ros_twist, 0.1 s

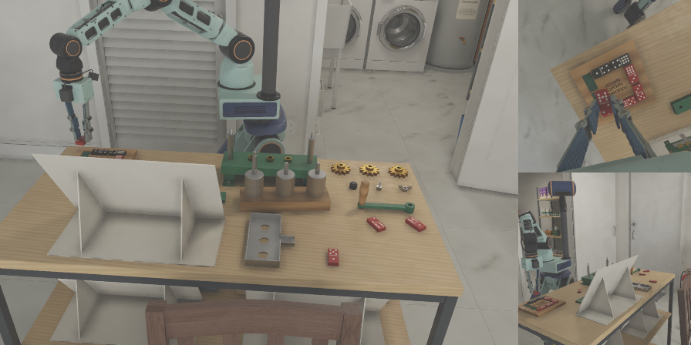R 535 368 119, 0 -1 -100, -94 33 0, 26. Base. Camera 121 1749 794, -9 -85 -51, -100 9 3

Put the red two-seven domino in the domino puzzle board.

twist: {linear: {x: 0.059, y: 0.027, z: -0.160}, angular: {x: 0.01, y: 0.01, z: 0.49}}
gripper: {position: 0.000}
cmd_vel: {linear: {x: 0.000, y: 0.000}, angular: {z: 0.00}}
